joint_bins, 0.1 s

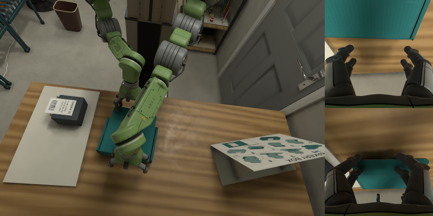R joints -29 -36 78 73 35 -126 -14, 444 -45 910, 28 -3 -96, 11 99 0, 80, tips 19 -48 147, 18 48 147, -18 48 146, -18 -48 146. L joints -20 51 30 14 31 -104 -43, 690 -14 930, 14 -1 -99, 11 99 0, 116, tips 19 66 147, 18 -66 147, -18 -66 147, -18 66 147. Torso joints 709. Base. Camera 780 26 1637, -44 10 -89, -5 99 13

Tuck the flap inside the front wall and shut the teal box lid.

127 126 128 129 128 128 129 162 128 128 128 128 128 128 128 128 128 128 128 128 128 124 130 129 128 129 128 255 128 128 128 128 128 128 128 128 128 128 128 128 128 128 128 128
